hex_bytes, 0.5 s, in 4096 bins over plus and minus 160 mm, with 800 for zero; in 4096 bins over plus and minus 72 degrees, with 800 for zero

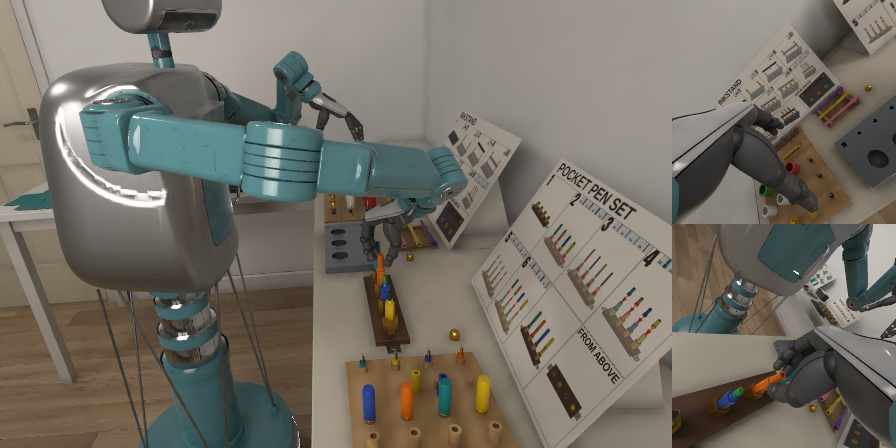R 61 398 740, -5 100 7, -65 -9 76, 19, tips 15 30 124, 24 64 125, 7 64 126. L -14 267 1147, 0 100 0, -100 0 -3, 96, tips 15 12 123, 21 -106 124, 4 -106 125. Base. Camera 492, -3 40 92, 100 7 0

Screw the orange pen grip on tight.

7F38017FC7FC8781A9CD2800800800800800800800800800800800800800800800000800800800800800800800800800800800800
